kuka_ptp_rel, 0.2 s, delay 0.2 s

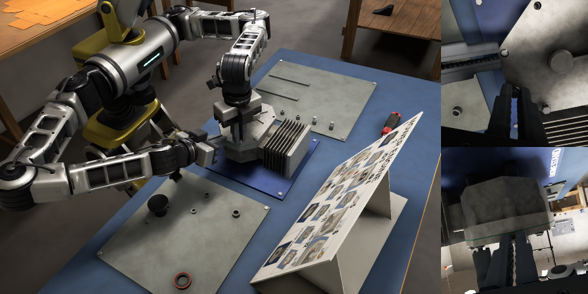R joints 94 71 -107 126 -36 25 112, 378 -89 934, 18 91 -37, -98 20 0, 5. L joints 98 -1 -84 75 -83 98 -133, 427 -74 947, 0 0 -100, 50 87 0, 9. Torso joints 315. Base. Camera 770 -687 1577, -40 61 -68, 87 49 -7

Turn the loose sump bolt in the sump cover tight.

R: GRIP(7.5)
L: PTP_REL {A1 -0.13, A2 -0.01, A3 0.15, A4 0.01, A5 -0.22, A6 0.17, A7 -8.10}
L: GRIP(0.0)
